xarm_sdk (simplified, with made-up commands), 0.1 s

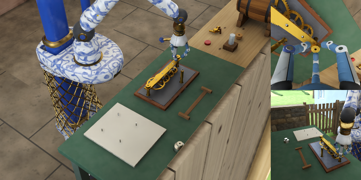R 446 295 911, 1 0 -100, -19 98 0, 34, tips 0 -25 147, 22 13 147, -22 13 146. Base. Camera 1177 -971 2094, -45 55 -70, 79 61 -4
arm.set_servo_cartesian([445.6, 295.3, 911.4, 180.0, 0.3, -168.9])
arm.set_gripper_position(205)
arm.move_thumb(0.0, -25.4, 146.8)
arm.move_index(21.5, 12.8, 146.7)
arm.move_middle(-21.6, 12.6, 146.2)
base.move(0.0, 0.0, 0.0)

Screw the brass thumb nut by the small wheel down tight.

arm.set_servo_cartesian([445.6, 295.5, 911.1, 180.0, 0.3, -142.1])
arm.move_thumb(0.0, -24.8, 146.3)
arm.move_index(21.8, 13.0, 146.8)
arm.move_middle(-21.8, 11.9, 146.1)
base.move(0.0, 0.1, 0.0)
